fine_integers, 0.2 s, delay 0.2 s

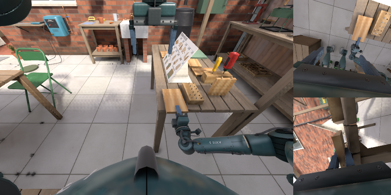R 505 -177 28, 100 -1 -1, -1 -1 -100, 18. L 485 -20 367, 0 0 -100, 0 -100 0, 110. Base. Head 0 44. Camera 112 0 501, 72 0 -70, 0 -100 0
50544,-17659,2798,-12172,12144,-12159,1765,48502,-1960,36732,31416,1,-12,11000,0,0,0,3,7684

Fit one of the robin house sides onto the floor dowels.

46898,-20000,8007,-12106,12074,-12216,0,48484,-1955,36740,31415,1,-8,11000,5,-1,0,-4,7684
